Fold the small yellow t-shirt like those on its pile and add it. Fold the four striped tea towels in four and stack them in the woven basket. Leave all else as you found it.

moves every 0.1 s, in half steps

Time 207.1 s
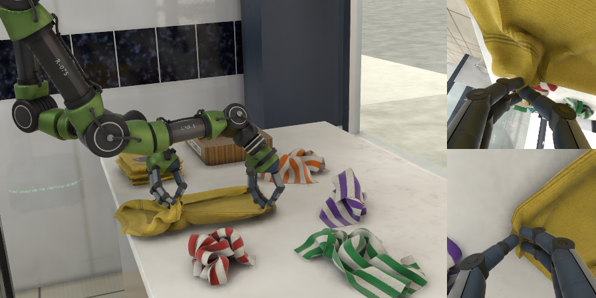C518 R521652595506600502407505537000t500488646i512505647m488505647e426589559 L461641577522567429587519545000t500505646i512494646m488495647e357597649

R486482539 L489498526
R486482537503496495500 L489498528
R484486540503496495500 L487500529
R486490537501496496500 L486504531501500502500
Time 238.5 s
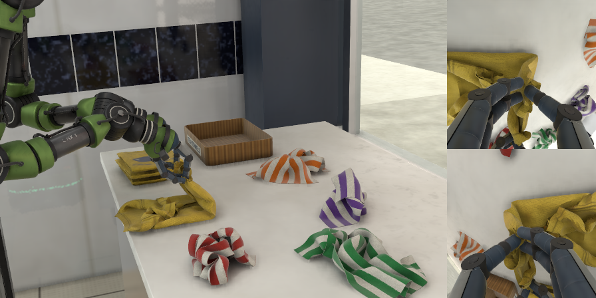C518 R465632595538590522411542481000t500491645i512503646m488503646e370591517 L456632623544590504584457535000t500512647i512495647m488496647e343595657

R454516484502500493500 L454516484
R454520486 L456520485501500496500
R456522483 L456522485
R456522485501502498500 L456522485501500498500
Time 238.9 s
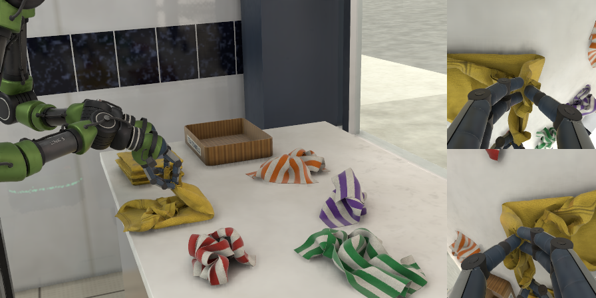C518 R458635592540589523412544481000t500491645i512503646m488503646e368587510 L449635621546589504582455534000t500512647i512495647m488496647e339593662

R456522485501502498500 L456522485501500498500
R456522485 L456524485
R458524485501500498500 L456524485501500498500
R458526485 L459526487
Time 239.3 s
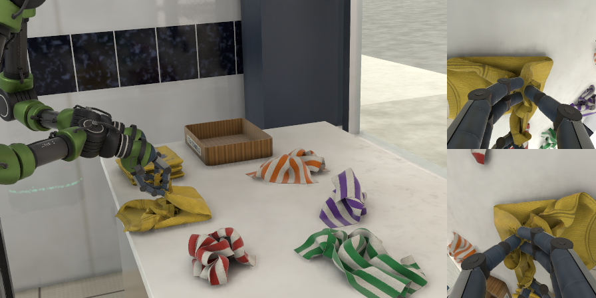C518 R452639590542588523413546482000t500491645i512503646m488503646e368585502 L443639619547588505582454534000t500512647i512495647m488496647e338592667

R461528486 L461528486
R461530486 L463530488
R463530486 L461532488
R463532486 L463532488
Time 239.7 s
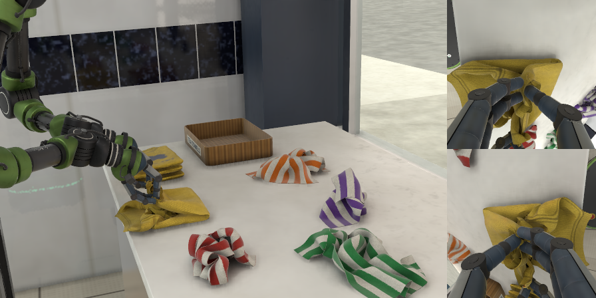C518 R446643588542588523413546482000t500491645i512503646m488503646e372582496 L437643617548588506582453534000t500512647i512495647m488496647e339591671

R465530487 L463530488
R474522491 L474522491
L484512494
R493504498
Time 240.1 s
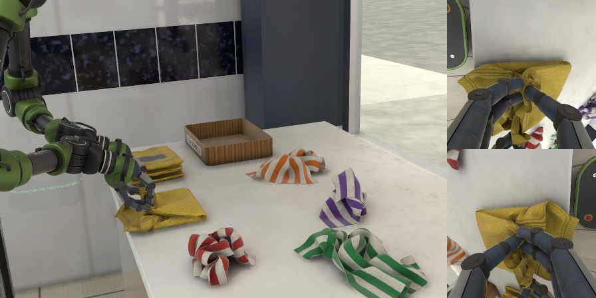C518 R442647587542588523413546482000t500491645i512503646m488503646e376581493 L433647615548588506582453534000t500512647i512495647m488496647e340591673

hold
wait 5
R499500502
hold
hold
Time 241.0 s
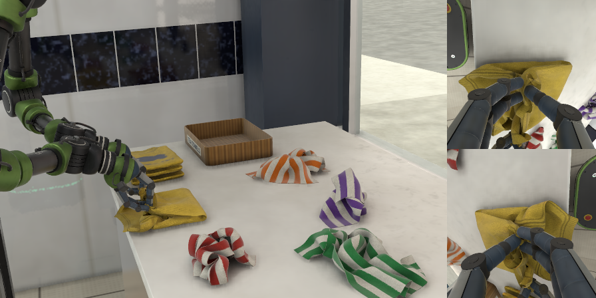C518 R442647587542588523413546482000t500491645i512503646m488503646e376581492 L433647615547588505582454534000t500512647i512495647m488496647e340591673

hold
R500500500
hold
R498502499 L498502499
R493508496498500501500 L493506498498500501500
R488512495 L489510497499500502500
R486516494497500503500 L486514496
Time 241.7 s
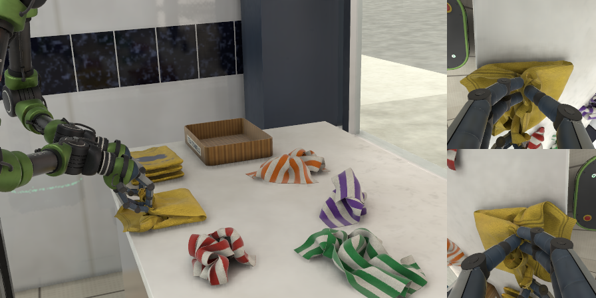C518 R441648586542588523413546482000t500491645i512503646m488503646e377581492 L432648615547588505582454534000t500512647i512495647m488496647e340591674

R485516492 L484516496499500504500
R485516492497500505500 L484516496
R488514493 L486514496
R491508496 L491508496499500502500
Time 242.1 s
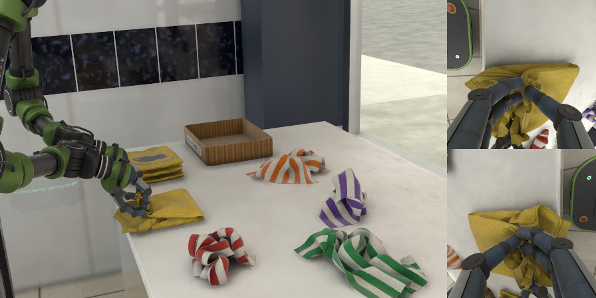C518 R439650585540589522412544481000t500491645i512503646m488503646e379581491 L430650614546589505583456534000t500512647i512495647m488496647e341591674

hold
hold
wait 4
L501500502
hold
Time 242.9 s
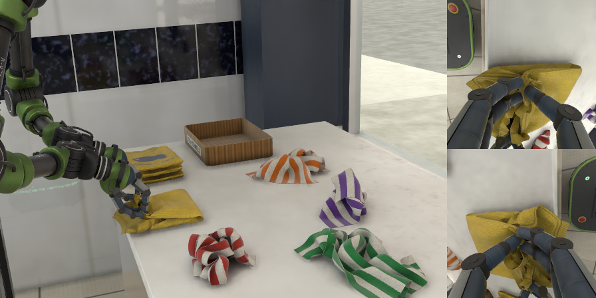C518 R438651585539589521412543481000t500491645i512503646m488503646e380581491 L429650614545589504583457535000t500512647i512495647m488496647e341591674

hold
hold
R498500501t500524487m500483491 L496500501t500473485i500518491m500519490
R496500499499498502500t500516491i500491494m500490494 L496500499499502502500t500481490i500510494m500511494
R496500499499498504500t500500498i500506499m500505499 L493500498t500497496i500496498m500496498
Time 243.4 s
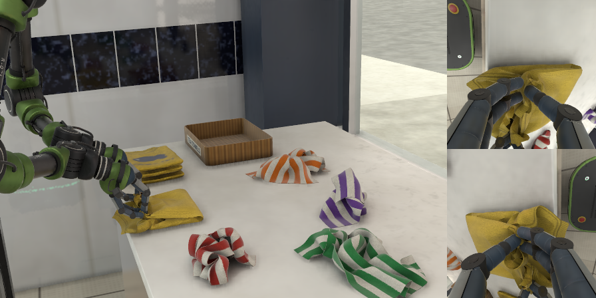C518 R438651585539590521412543481000t500491645i512503646m488504646e380581491 L429651614544590504584457534000t500512646i512494646m488495647e341591675

R493498498t500489500i500516500m500516500 L493500498499502504500t500508499i500486500m500485500
R493498498499500504500t500487501i500518501m500517501 L493498498499500504500t500511499i500485500m500484500
R493500498499500504500t500487501i500515501m500515501 L494498500499500504500t500512501i500487501m500485501
R494500500499500504500t500494501i500507501m500506501 L494498500499500504500t500506501i500494501m500493501
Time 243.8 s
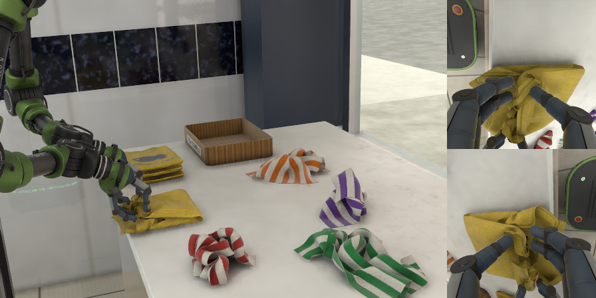C518 R437651584537591521411541480025t500478645i512520646m488521646e379580490 L428651613542591503585459534025t500522645i512480646m488479647e341591675

R494500500499498504500t500499500 L494500500499502504500t500501500m500498500
R494498500499498504500 L493500498497502505500m500501500
R496498499499500504500t500504499i500497499m500497499 Lt500499500i500501500
R496498499499500504500t500506498i500495499m500495498 L493498498499500504500
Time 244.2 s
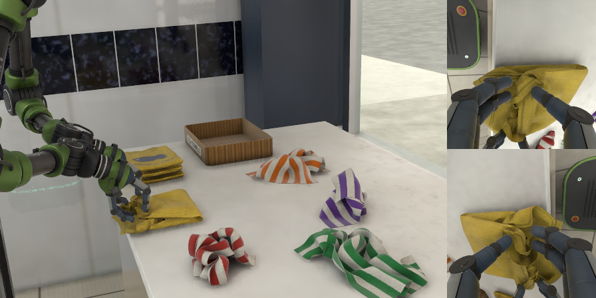C518 R436651584534592521410539480023t500480645i512520646m488520646e378580490 L427651613540591502586462534025t500522645i512479647m488479647e340590675

R496498499499500504500 L493498498499500504500
R496498499t500502500i500498500m500497500
hold
Rt500499501m500501501
hold
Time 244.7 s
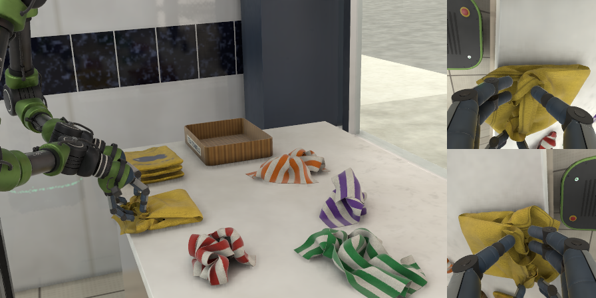C518 R436650584533592521409537479018t500482645i512517646m488517646e378580490 L427650613539592502586463534025t500522646i512479647m488479647e340590675

hold
R493496498497500505500t500499500 L494494500497500505500
R486490496495500512500 L487490497497500511500
R480484495494500516500t500499501i500501501 L482484495496502516500
R477482494494498516500 L479482493494502516500
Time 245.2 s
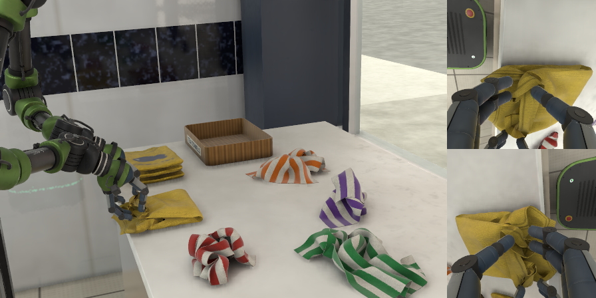C518 R434649584529594519408533479019t500481645i512518646m488517646e377580490 L425649613535594500588467535025t500522646i512479647m488479647e340590675

R476482494494498516500t500497501i500503501m500503501 L477482492494502516500
R477482494496498514500i500502500 L477480492496502514500
R477482494496498514500 L477480492496502514500
R479480493496498514500 L479480493496502514500
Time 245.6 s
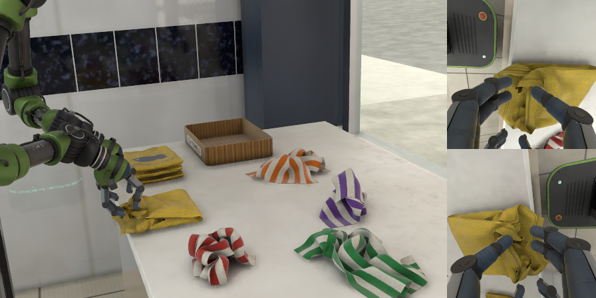C518 R430647583521596517406525477024t500479646i512520647m488520647e376579489 L422646611527596498591475534025t500522646i512479647m488479647e339590676

R482478495496498514500m500501500 L484478496496500514500
R486474496497498511500 L487476497497500511500
R489472499496498509500 L491472498498500509500
R491470498498500507500 L491472498498502509500
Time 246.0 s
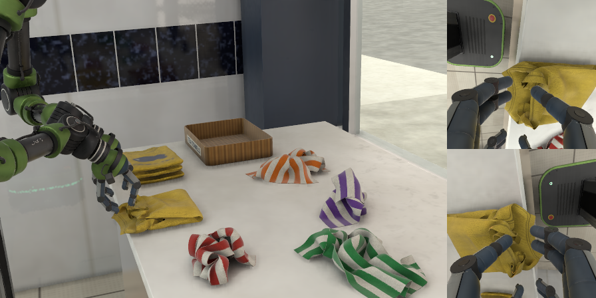C518 R428643582515598515405518476025t500479646i512520647m488520647e374578489 L419643611521598496592482535025t500522646i512479647m488479647e339590675

R494470500498500507500 L493470498498502507500
R493472498498500507500 L493472498498502507500
R496478499 L495478497497500505500
L496488499
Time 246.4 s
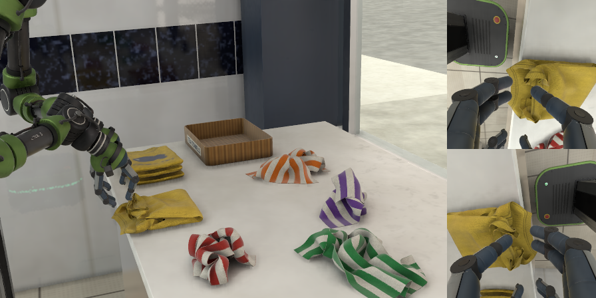C518 R427639581511598514404514475025t500479646i512520647m488521647e373578489 L418639610517598494593486534025t500522646i512479647m488479647e338590675

R498494501499500502500
hold
hold
hold
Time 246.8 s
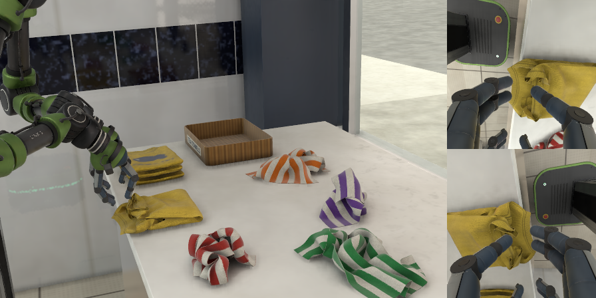C518 R427638581510599513404513475025t500479646i512520647m488521647e373579490 L418638610517598494593486534025t500522646i512479647m488479647e338590675

hold
R500492500e498492499 L500492500e499492498
R500480500e499478498 L500478500e499480498
R500460500e499460498 L500460500e499462498
R500444500e499448498 L500444500e500450500
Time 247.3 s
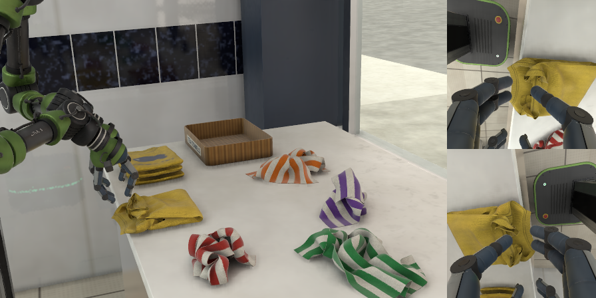C518 R427636581510599514404513475025t500479646i512520647m488521647e373576490 L418635610517598494593486534025t500522646i512479647m488479647e338588675

R498432501e499442498 L498432501e501444498
R498434501e499442498 L498434501e502442499
R498436501e499442498 L498434501e502442499
R500440500e500442500 L500440500e499442498
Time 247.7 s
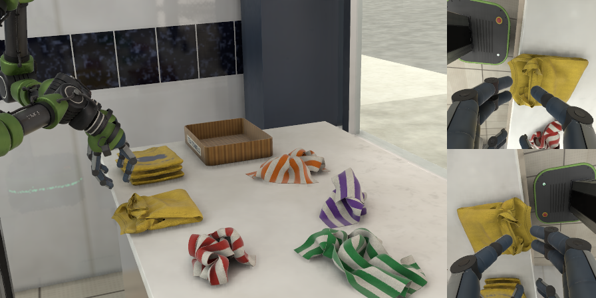C518 R427625581510599514404513475025t500479646i512520647m488521647e373567490 L418625610517598494593486534025t500522646i512479647m488479647e338579675

R500442500e498442501 L500442500e499442498
R500442500e498442501 L500444500e499442498
R500442500e500442500 L500442500e500442500
R500442500e500442500 L500440500e500442500
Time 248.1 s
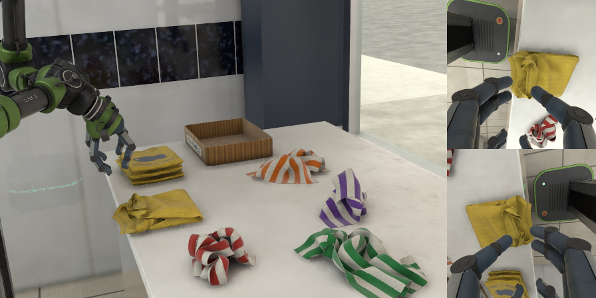C518 R427616581510599513404513475025t500479646i512520647m488521647e373558490 L418616610517598494593486534025t500522646i512479647m488479647e338570675

R500444500e500442500 L500444500e500442500
R498454501e500442500 L500454500e500442500
R498470501e500458500 Le500458500
L498486501
